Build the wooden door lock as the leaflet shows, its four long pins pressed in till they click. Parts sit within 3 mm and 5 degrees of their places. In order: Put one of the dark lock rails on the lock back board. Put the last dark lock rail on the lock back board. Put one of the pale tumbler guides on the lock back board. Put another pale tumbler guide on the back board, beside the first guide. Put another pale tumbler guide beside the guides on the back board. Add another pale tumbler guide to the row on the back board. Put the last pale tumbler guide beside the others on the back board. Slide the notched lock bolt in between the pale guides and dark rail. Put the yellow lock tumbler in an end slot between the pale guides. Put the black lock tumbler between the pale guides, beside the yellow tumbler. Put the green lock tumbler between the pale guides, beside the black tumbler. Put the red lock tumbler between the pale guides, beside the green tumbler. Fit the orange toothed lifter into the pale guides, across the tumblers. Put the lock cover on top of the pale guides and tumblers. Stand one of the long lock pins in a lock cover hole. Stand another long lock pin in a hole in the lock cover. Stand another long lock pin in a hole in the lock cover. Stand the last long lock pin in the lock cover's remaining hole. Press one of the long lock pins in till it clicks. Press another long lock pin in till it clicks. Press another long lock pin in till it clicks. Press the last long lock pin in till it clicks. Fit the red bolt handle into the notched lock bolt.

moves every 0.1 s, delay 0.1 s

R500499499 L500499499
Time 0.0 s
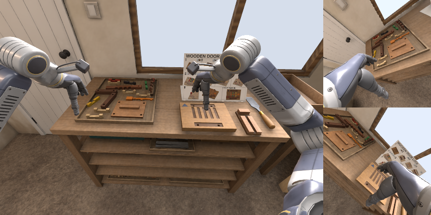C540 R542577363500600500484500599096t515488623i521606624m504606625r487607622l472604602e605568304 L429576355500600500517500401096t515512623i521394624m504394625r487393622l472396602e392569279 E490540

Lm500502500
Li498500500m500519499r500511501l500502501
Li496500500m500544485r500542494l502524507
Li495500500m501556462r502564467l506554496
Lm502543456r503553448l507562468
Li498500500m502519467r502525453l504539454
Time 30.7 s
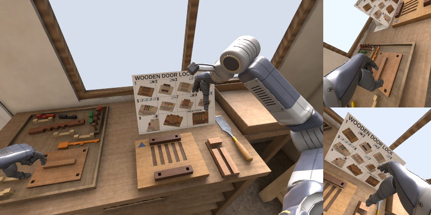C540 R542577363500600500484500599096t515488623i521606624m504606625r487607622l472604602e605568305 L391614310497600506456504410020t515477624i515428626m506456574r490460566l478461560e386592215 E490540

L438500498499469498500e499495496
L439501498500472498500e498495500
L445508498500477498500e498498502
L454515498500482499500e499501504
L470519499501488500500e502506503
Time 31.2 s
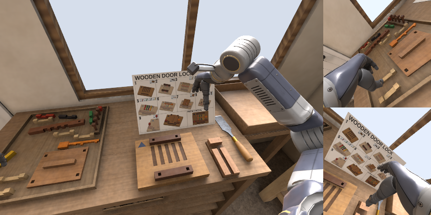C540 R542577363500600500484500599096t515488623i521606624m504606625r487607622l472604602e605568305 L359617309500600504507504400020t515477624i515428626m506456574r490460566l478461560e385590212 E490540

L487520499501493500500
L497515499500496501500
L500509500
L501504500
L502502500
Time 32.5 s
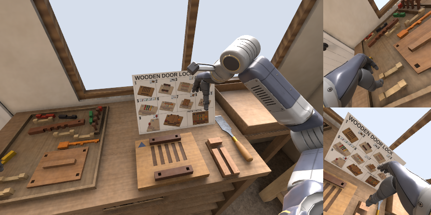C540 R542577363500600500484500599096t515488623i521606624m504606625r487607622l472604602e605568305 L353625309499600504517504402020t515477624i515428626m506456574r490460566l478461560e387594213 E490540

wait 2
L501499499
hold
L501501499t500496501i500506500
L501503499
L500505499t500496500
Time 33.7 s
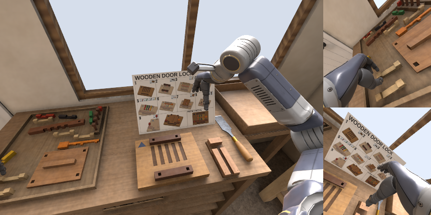C540 R542577363500600500484500599096t515488623i521606624m504606625r487607622l472604602e605568305 L353630309499600504517504402011t515472625i515435626m506456574r490460566l478461560e389596213 E490540

hold
hold
L500499500t500494499i500504500
L500500500t500493499
Li500504500
L501500499t500496500i500505500
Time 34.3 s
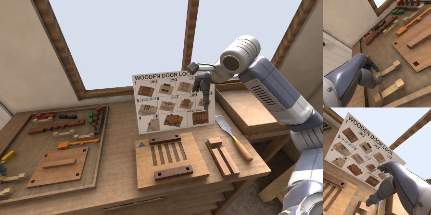C540 R542577363500600500484500599096t515488623i521606624m504606625r487607622l472604602e605568305 L353630309500600504517504402006t515468624i515437625m506456574r490460566l478461560e389596213 E490540

Lt500501500i500501500
Lt501497499i501505498m500500499r500500499l500500499
Lt501493497i502508497m500500497r500500497l501500497
L501499499i501507498
L501496499t500492498m500500497r500500497l501499497
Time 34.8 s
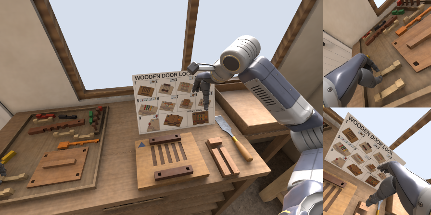C540 R542577363500600500484500599096t515488623i521606624m504606625r487607622l472604602e605568305 L353630309500600504517504402003t515466624i516440625m506456573r490460565l478461559e389597213 E490540

L501489499m500500497r500500497l501499497
L502481500i501507498m500500497e494489500
L509470503500503500500t501493498m500500497r500500497l500500498e491484501
L519463507500505500500m500500497r500500497l500500498e489483504
L533464513500506500500e490485507
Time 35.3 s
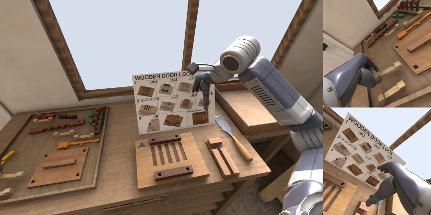C540 R542578363500600500484500599096t515488623i521606624m504606625r487607622l472604602e605568305 L355623310500600504515504401003t515465624i516440625m506456569r490460561l479460555e387593213 E490540

L546470518500508499500m500500497r500499498l500499498e491488511
L554478521500510499500e492491516
L557486522500511499500e494497520
L558493523500511499500m500500497r499499499l500499499e495499523
L558497523500512499500e495498527
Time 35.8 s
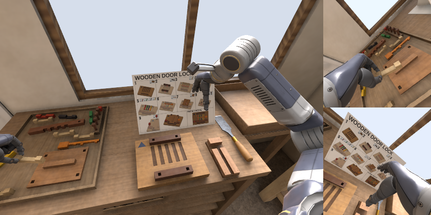C540 R542577363500600500484500599096t515488623i521606624m504606625r487607622l472604602e605568305 L379609320501600504499504400003t515465624i516440625m506456565r490459558l479459552e382587220 E490540

L558499523500513499500e496498530
L559499523500513499500r500499499e497498534
L559499524501514499500e499497538
L558499524501514499500e501497541
L558499523500514498500e504496544
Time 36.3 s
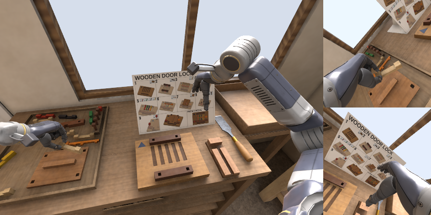C540 R542578363500600500484500599096t515488623i521606624m504606625r487607622l472604602e605568305 L412608333503600503475504403003t515465624i516439625m506455563r490458557l478459551e380585237 E490540

L558499523500514498500e507495545
L558499523500514499500
L558500523500515499500
L558499523500514499500e520494549
L558499523500513499500e523492547
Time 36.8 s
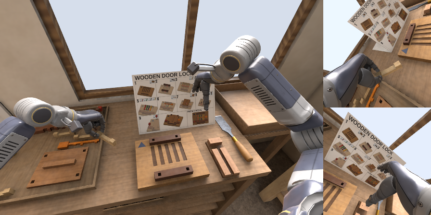C540 R542577363500600500484500599096t515488623i521606624m504606625r487607622l472604602e605568304 L444608346506600501450504414003t515465624i516439625m506455563r490458556l478459551e385583262 E490540

L558499523500513499500e528492546
L558499523500513499500e533493544
L558499523500512499500e537492542
L558499523500511499500e541492539
L558499523501510499500e546493536
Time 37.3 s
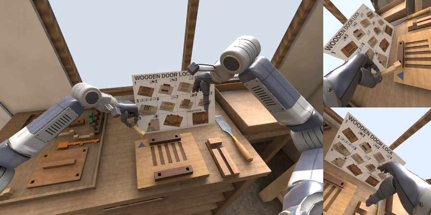C540 R542577363500600500484500599096t515488623i521606624m504606625r487607622l472604602e605568304 L476608359507600498430504429003t515465624i516439625m506455563r490458556l478459551e402578287 E490540

L557500522501509499500e549492532
L551504520501507500500
L542508516500506500500
L527512510500504499500
L512514505501502499500
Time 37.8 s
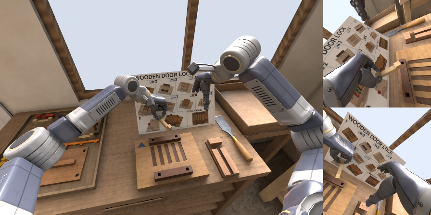C540 R542578362500600500484500599096t515488623i521606624m504606625r487607622l472604602e605568304 L505610370507600496419503441003t515465624i516439625m506455563r490458556l478459551e427574303 E490540

L503510502
hold
hold
hold
hold
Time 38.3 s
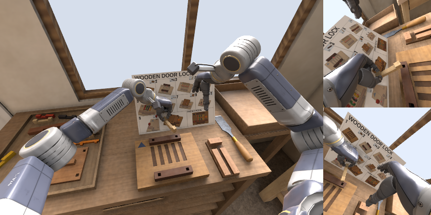C540 R542578362500600500484500599096t515488623i521606624m504606625r487607622l472604602e605568304 L509614372508600496418504442003t515465624i516439625m506455563r490458556l478459551e431576303 E490540

hold
L498499498
L497499498
hold
hold
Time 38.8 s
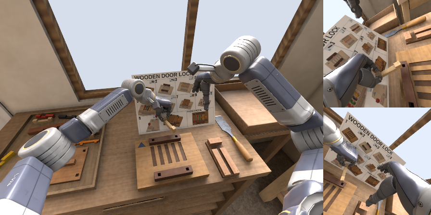C540 R542578362500600500484500599096t515488623i521606624m504606625r487607622l472604602e605568304 L508614372508600496418504442003t515465624i516439625m506455563r490458556l478459551e430576303 E490540

hold
B499503496
B497511485
B494523468
B491534453
B489543442
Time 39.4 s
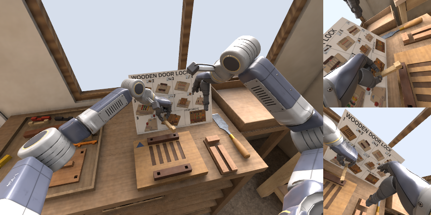C540 R542578362500600500484500599096t515488623i521606624m504606625r487607622l472604602e603568303 L507615372508600496418504442003t515465624i516439625m506455563r490458556l478459551e429576302 E490540

B488548436
B488549432
B489547434
B490543440
B491535451
